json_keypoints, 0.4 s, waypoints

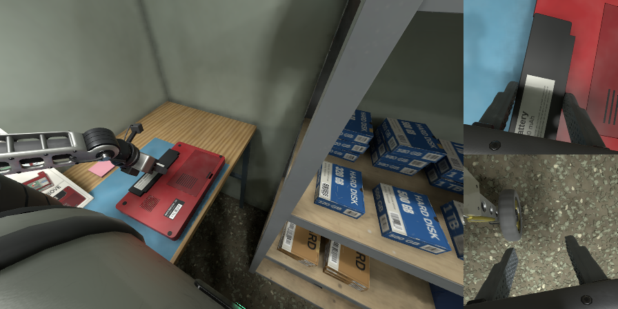R -37 -281 498, 15 -5 -99, 15 -99 8, 60. L 303 436 898, 43 3 -90, 6 -100 0, 56. Base. Head 28 47. Camera 110 37 1349, 60 32 -73, 47 -88 0
{"right": {"points": [-54.2, -274.7, 616.8, -42.6, -241.9, 495.2, -30.4, -320.4, 501.3]}, "left": {"points": [252.0, 432.5, 1006.2, 305.8, 397.7, 897.8, 301.0, 473.4, 897.7]}, "base": [0.0, 0.0, 0.000], "head": [0.488, 0.820]}

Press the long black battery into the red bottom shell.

{"left": {"points": [252.0, 432.7, 1001.7, 305.3, 404.3, 893.2, 301.2, 468.0, 893.3]}}
